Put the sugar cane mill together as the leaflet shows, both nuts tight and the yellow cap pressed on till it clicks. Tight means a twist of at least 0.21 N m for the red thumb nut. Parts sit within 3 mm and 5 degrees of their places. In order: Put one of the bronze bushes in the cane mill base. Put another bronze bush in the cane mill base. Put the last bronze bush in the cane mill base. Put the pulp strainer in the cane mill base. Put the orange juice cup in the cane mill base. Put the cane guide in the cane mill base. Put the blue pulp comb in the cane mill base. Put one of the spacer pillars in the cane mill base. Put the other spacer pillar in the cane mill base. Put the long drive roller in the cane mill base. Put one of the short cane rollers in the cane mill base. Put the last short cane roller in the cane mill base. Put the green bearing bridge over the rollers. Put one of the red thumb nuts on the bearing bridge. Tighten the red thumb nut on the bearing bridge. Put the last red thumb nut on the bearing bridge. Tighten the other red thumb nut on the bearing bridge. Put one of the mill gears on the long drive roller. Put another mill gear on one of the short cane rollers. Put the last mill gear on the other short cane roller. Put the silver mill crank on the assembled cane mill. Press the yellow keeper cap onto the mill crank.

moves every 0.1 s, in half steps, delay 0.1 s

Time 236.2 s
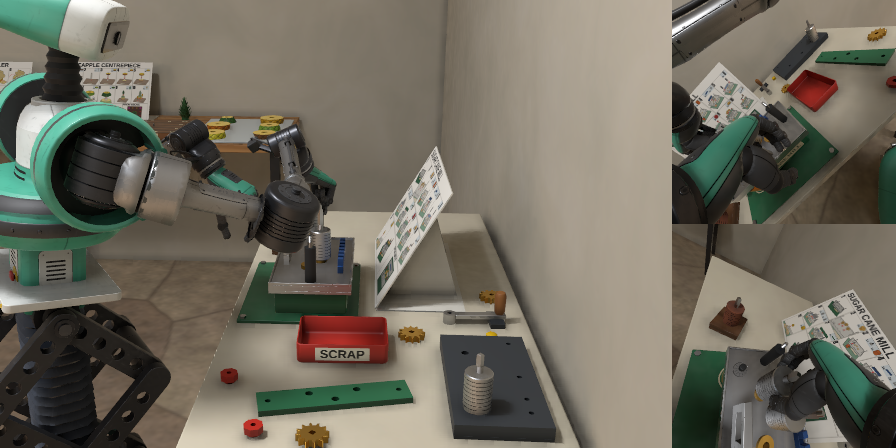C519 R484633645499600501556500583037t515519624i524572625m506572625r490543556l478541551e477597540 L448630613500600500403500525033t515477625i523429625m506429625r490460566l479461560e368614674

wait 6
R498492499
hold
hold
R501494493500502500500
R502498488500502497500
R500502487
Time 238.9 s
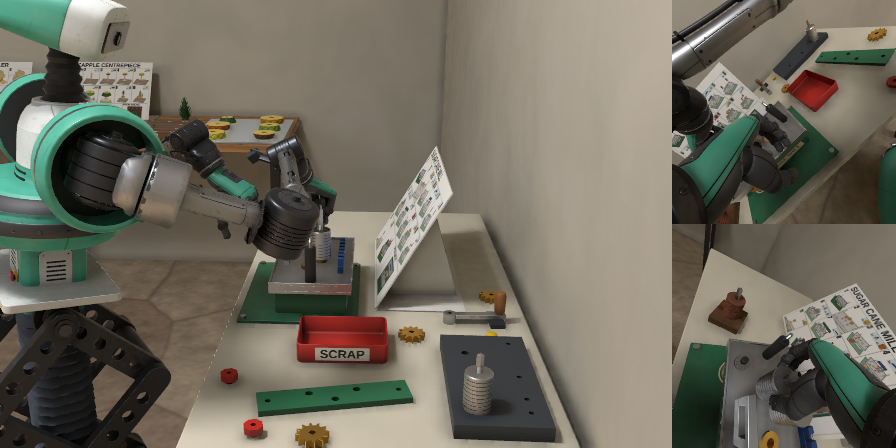C519 R485638643501600500556499583037t515519624i524572625m505572625r490543556l478541551e477599538 L448630613500600500403500525033t515477625i523429625m506429625r490460566l479461560e369614674

hold
hold
R498498499t501516497i499492498m500492498
Rt499500500i500499500m500499500
Rt500499500i500501500m500501500
Rt500499500i500502500m500502500
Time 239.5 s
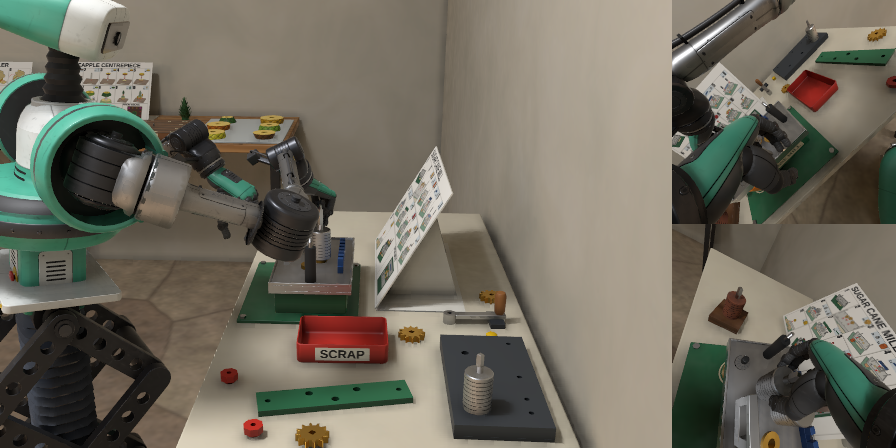C519 R484638644501600501556499583040t515517625i524573626m505572626r490543556l478541551e477599538 L448630613500600500403500525033t515477625i523429625m506429625r490460566l479461560e369614674

Rt500499500i500502500m500502500
Rt500498500i500503500m500502500
Rt500493500i500508500m500508500r500498504l500500502
Rt500495500i500506500m501507500l500499503
Rr500498507l501498506
Rt501500500r500500504
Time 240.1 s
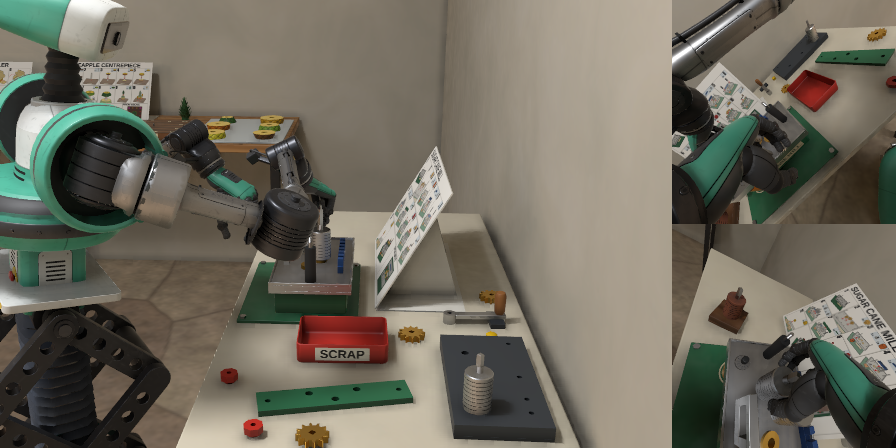C519 R484638643501600501556499583053t514512625i524580626m506580626r490542558l478541553e477599538 L448630613500600500403500525033t515477625i523429625m506429625r490460566l479461560e369614674

Rr500500503l500500503
Rr500500502l500500502
Rr500500502l500500502
Rr500500502l501499502
R500490500r500500502l500500501
R500476500l500500501
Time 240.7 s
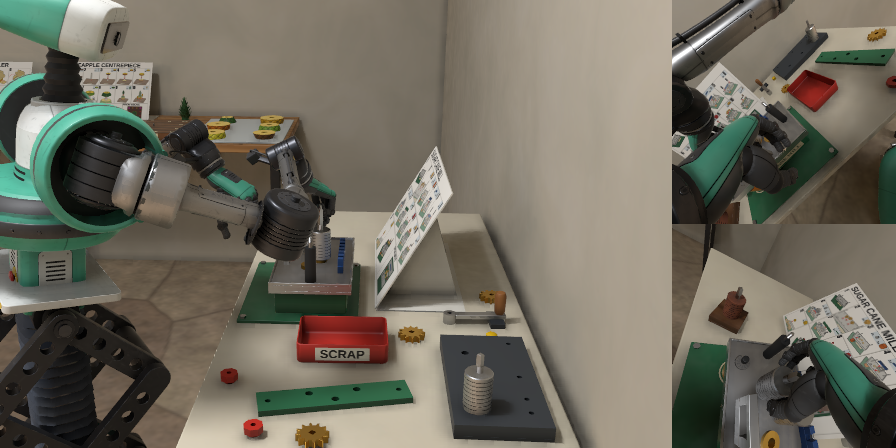C519 R484638643501600501556499583054t515512625i524581626m506582626r490541565l479539559e477599538 L448630613500600500403500525033t515477625i523429625m506429625r490460566l479461560e369614674

R500454500r500499501
R499438502
R497426500e509466508
R498424499e509462508
R501438498
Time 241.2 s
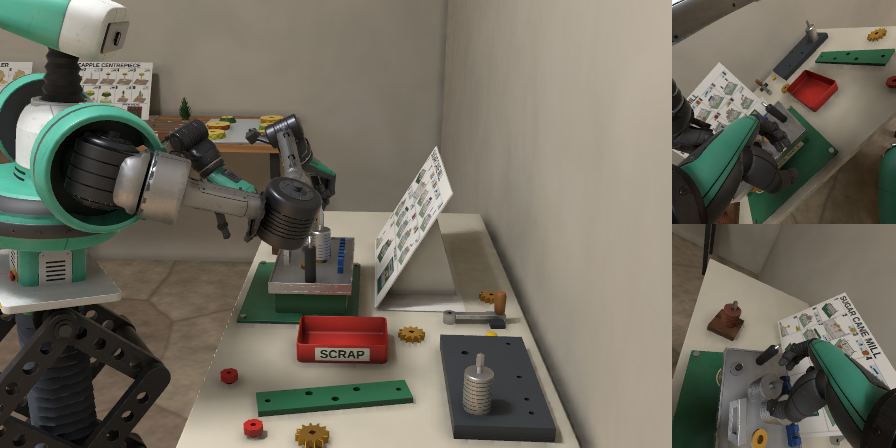C519 R484625644501600501556499583054t515512625i524581626m506582626r490540566l478539560e478595539 L448630613500600500403500525033t515477625i523429625m506429625r490460566l479461560e369614674

R500468500500500500500
hold
hold
hold
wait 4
R532506467500512500500t500495500i500506500m500505500
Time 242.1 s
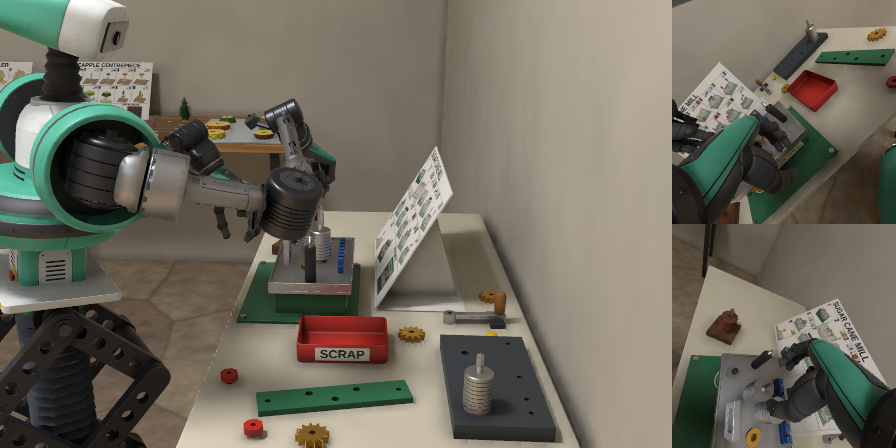C519 R484619644501600501556499583054t515512625i524581626m506582626r490540566l478539560e479591540 L448630613500600500403500525033t515477625i523429625m506429625r490460566l479461560e368614674

R562510434500524500500
R582514412500530500500t500495500
R581514414500530500500i500502500
R581514414499530502500e507498428
R580514415499530502500
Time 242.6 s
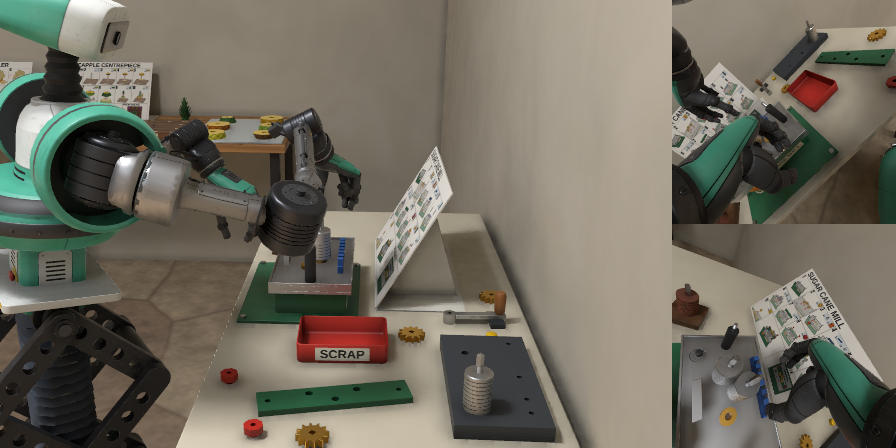C519 R500622627501600501572499569065t515507625i524587626m506586626r490540566l478539560e481593527 L448630613500600500403500525033t515477625i523429625m506429625r490460566l479461560e368614674

R580512415499530502500
R580514415500530500500
R580514415498530499500
R580514415498530499500
R580514415499530502500e495490452
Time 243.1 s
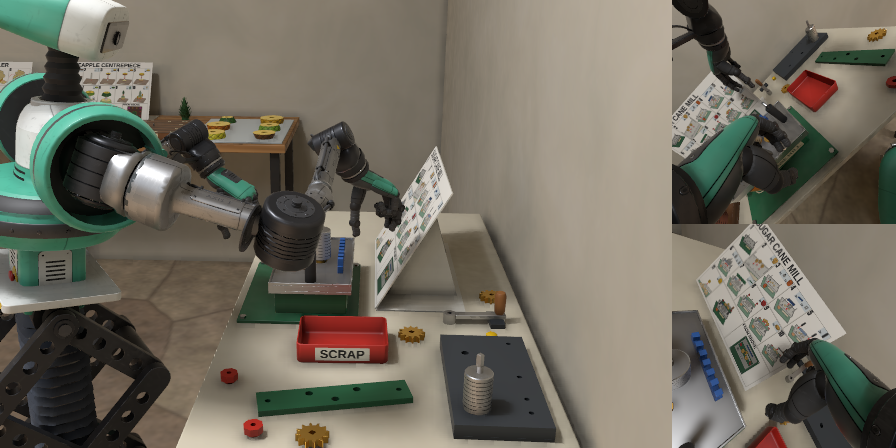C519 R520626605501600500587499549065t515506625i524587626m506587626r490540566l478539560e481593511 L448630613500600500403500525033t515477625i523429625m506429625r490460566l479461560e368614674

R580512418500530500500
R583510431500526500500
R587510447500522500500
R596506475500514500500
R602504498500508500500
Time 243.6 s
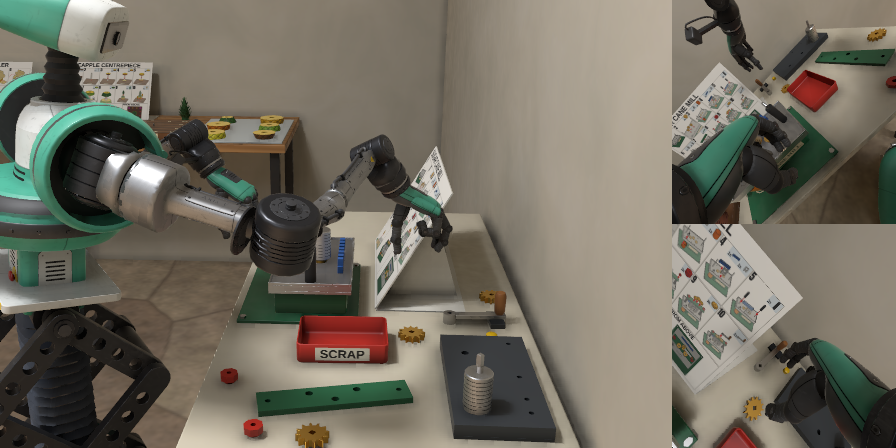C519 R541629588500600500596500528065t515506625i524587626m506587626r490540566l478539560e480591504 L448630613500600500403500525033t515477625i523429625m506429625r490460566l479461560e368614674

R607500518498504499500
R603500525
R568498522
R528498510
hold
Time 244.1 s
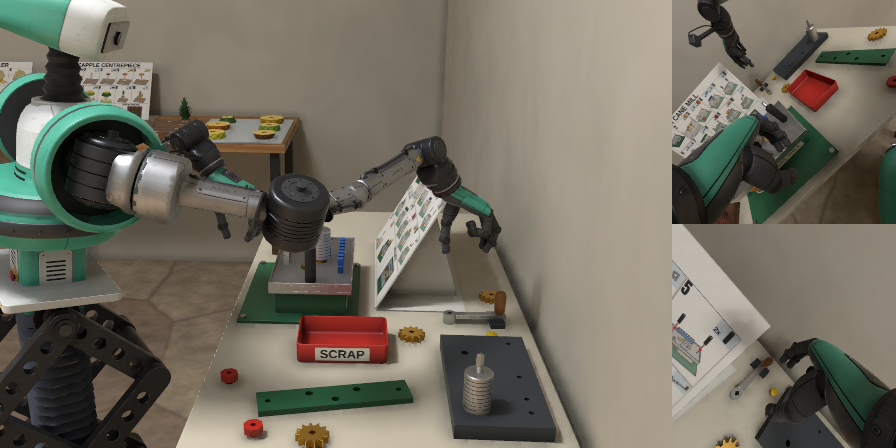C519 R563629591499600499597501525065t515506625i524587626m506587626r490540566l478539560e482589521 L448630613500600500403500525033t515477625i523429625m506429625r490460566l479461560e369614674

R498498499501500498500
hold
hold
B501501497
B502504488
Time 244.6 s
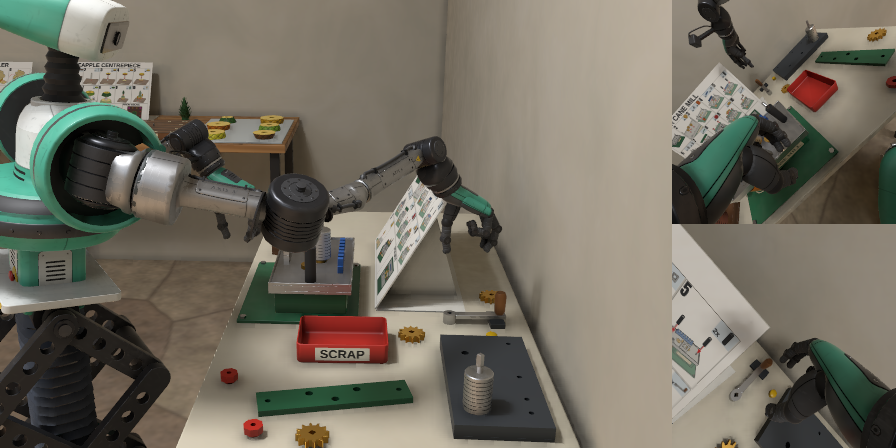C519 R563629591500600500597500525065t515506625i524587626m506587626r490540566l478539560e482589521 L448630613500600500403500525033t515477625i523429625m506429625r490460566l479461560e369614674

B505507473
B507511459
B510514446
B512517435
B514518426
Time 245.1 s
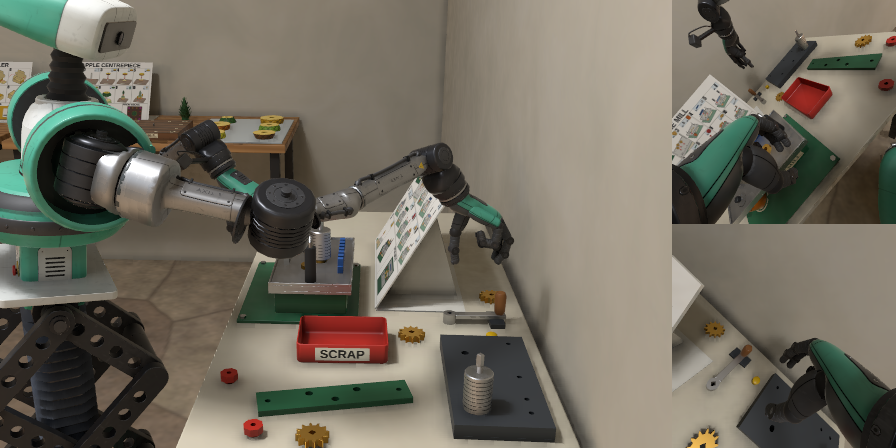C519 R565629573500600500599500513065t515506625i524587626m506587626r490540566l478539560e478589515 L454630609500600500407500537033t515477625i523429625m506429625r490460566l479461560e380614679

B515520421
B516521419
B516521419
B515519422
B513518428
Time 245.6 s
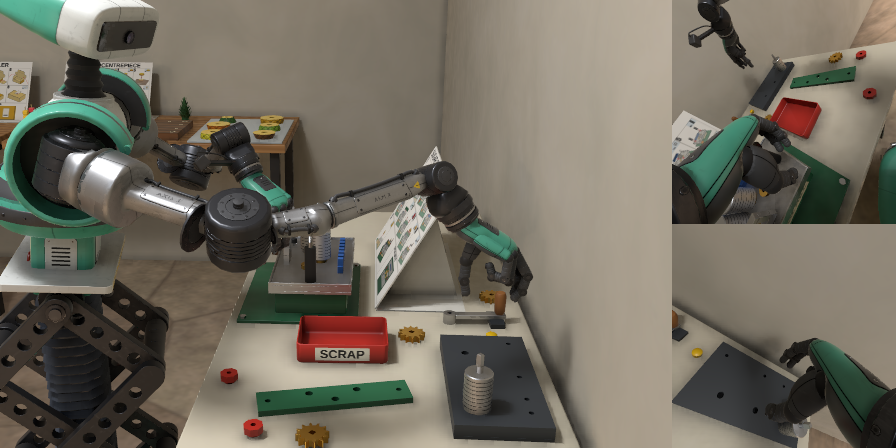C519 R563629533500600500599500486065t515506625i524587626m506587626r490540566l478539560e463589501 L466630598500600500421500561033t515477625i523429625m506429625r490460566l479461560e413614685

B511516438
B509513450
B507509463
B504506477
hold
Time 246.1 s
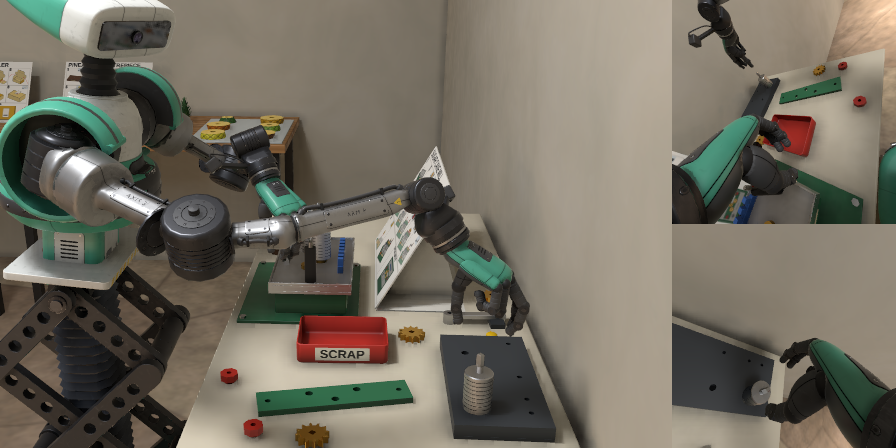C519 R555629507500600500595500468065t515506625i524587626m506587626r490540566l478539560e450589493 L472630589500600500433500574033t515477625i523429625m506429625r490460566l479461560e438614683

hold
hold
hold
hold
R501526496
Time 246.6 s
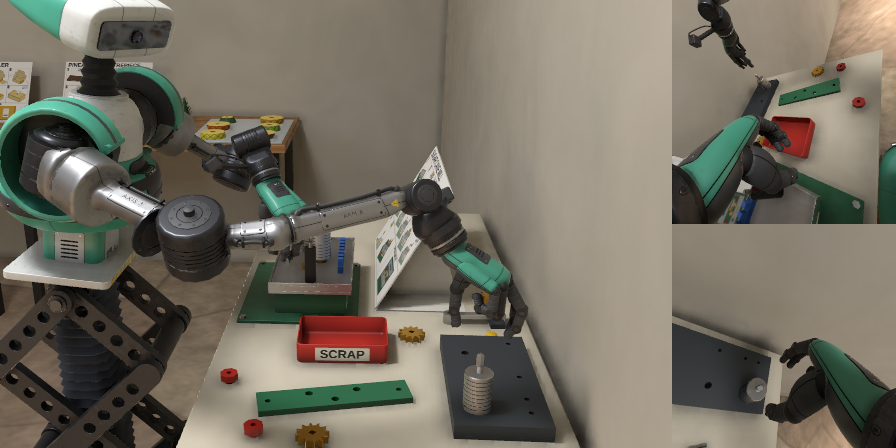C519 R555629506500600500594500467065t515506625i524587626m506587626r490540566l478539560e449589493 L472630588500600500434500575033t515477625i523429625m506429625r490460566l479461560e440614683

R499550492
R499560492500502500500
R500546497
R500528500
R500514500
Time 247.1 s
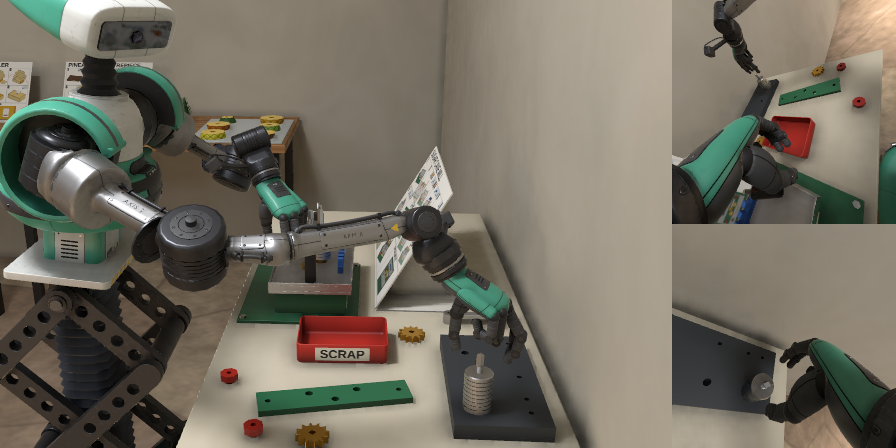C519 R555640505500600500594500467065t515506625i524587626m506587626r490540566l478539560e448593493 L472630588500600500434500575033t515477625i523429625m506429625r490460566l479461560e439614683

hold
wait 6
R498498499
hold
hold
hold
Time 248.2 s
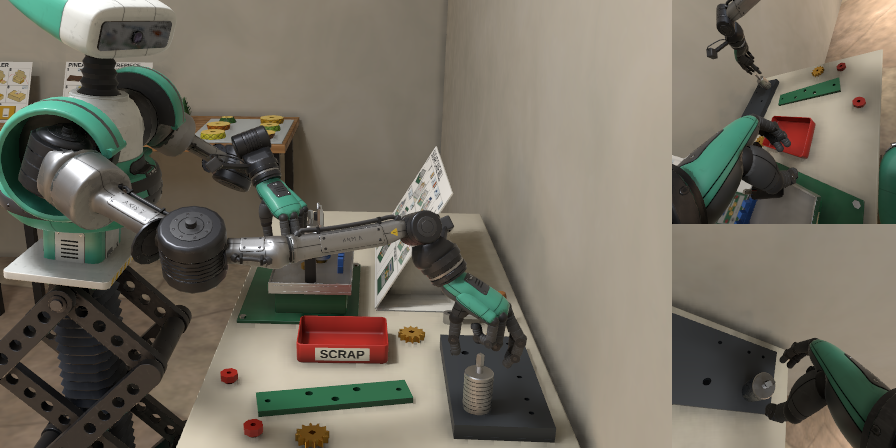C519 R555641505500600500594500467065t515506625i524587626m506587626r490540566l478539560e448593493 L472630588500600500434500575033t515477625i523429625m506429625r490460566l479461560e439614683

R498514509500498500500m500499500
R497530516501494498500t500506500i499498500m500496499r500500499l500500499
R499542514t500502500i500499500m500498500r499500500l501500500
R501544506t500504500i500498500m500498500
R500546500t500510499i500494499m500495499r500500498l500500498
R500544500t500501500i500500499m500499500r500500501l500499500
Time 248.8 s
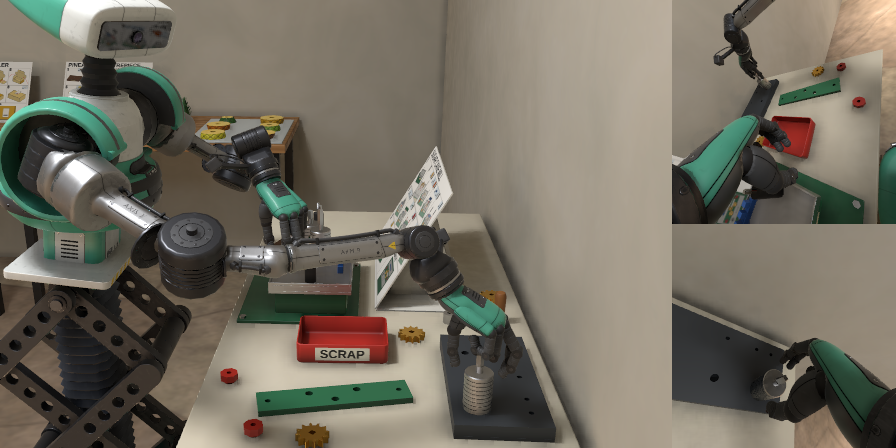C519 R554648507500600501595500469060t515510625i524586626m506584626r490540566l479539559e448596494 L472630588500600500434500575033t515477625i523429625m506429625r490460566l479461560e439614683

R500528500t500498500i500500499m500501500l500500501
R500510500i500502500
Rm500502500
Ri500500501
hold
Rt500505500i500495500m500495500
